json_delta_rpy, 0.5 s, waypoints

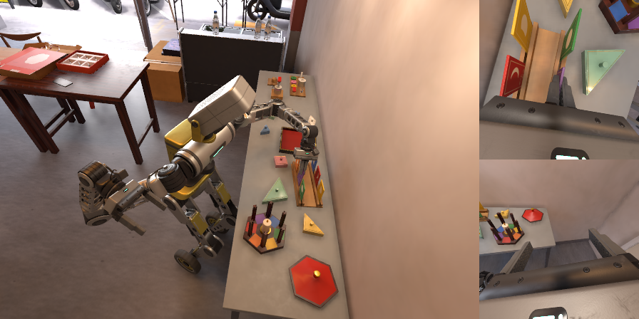R 179 -427 404, 90 8 -43, 26 -89 37, 110. L 439 266 107, 19 -41 -89, -87 -49 4, 3. Base. Camera 575 -647 1071, -33 61 -72, 85 52 4

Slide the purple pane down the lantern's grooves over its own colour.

{"right": {"position": {"x": -0.1, "y": -0.1, "z": 0.0}}, "left": {"position": {"x": -3.2, "y": -12.8, "z": 104.2}, "rotation": {"roll": 0.1, "pitch": -0.5, "yaw": -13.6}, "grip": 0.00}, "base": {"forward": -0.1, "left": 0.0, "turn_left": 0.0}}
